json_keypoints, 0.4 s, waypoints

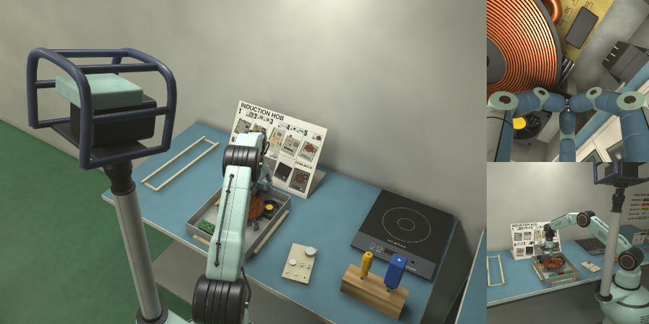R 588 272 53, 0 0 -100, 100 0 0, 6, tips 0 -11 132, 10 5 132, -10 5 132. Base. Camera -406 -379 1201, 62 45 -64, 55 -83 -4
{"arm": {"points": [587.4, 272.0, 173.2, 574.4, 272.0, 53.2, 600.7, 271.9, 53.3], "thumb": [0.0, -11.3, 131.9], "index": [9.7, 5.1, 131.8], "middle": [-9.9, 5.0, 131.8]}, "base": [0.0, 0.0, 0.000]}

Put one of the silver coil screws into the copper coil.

{"arm": {"points": [587.6, 271.9, 169.4, 575.9, 272.0, 49.4, 599.8, 271.9, 49.5], "thumb": [0.0, -10.6, 131.4], "index": [8.0, 4.6, 130.6], "middle": [-8.1, 4.7, 130.6]}, "base": [0.0, 0.1, 0.000]}
